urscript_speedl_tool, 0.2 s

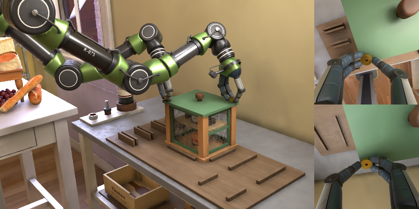R 248 471 1337, 11 99 9, -54 -2 84, 19, tips 0 -20 144, 12 16 145, -12 15 145. L 12 471 1394, 13 99 5, 28 1 -96, 19, tips 0 19 144, 12 -17 146, -12 -16 146. Base. Camera 688, -2 34 94, 100 6 0

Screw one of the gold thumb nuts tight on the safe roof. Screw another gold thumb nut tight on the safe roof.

speedl(in_tool([0.000, 0.000, 0.000, 0.02, 0.00, 0.06]), a=5) # right
rq_move(247) # right
set_thumb([0.000, -0.043, 0.012]) # right
set_index([0.000, 0.027, 0.005]) # right
set_middle([0.000, 0.025, 0.013]) # right
speedl(in_tool([-0.001, 0.001, -0.002, -0.12, 0.00, 0.55]), a=5) # left
rq_move(247) # left
set_thumb([0.000, 0.035, 0.011]) # left
set_index([0.000, -0.029, 0.009]) # left
set_middle([0.000, -0.021, 0.007]) # left
set_base([0.000, 0.000, 0.00])
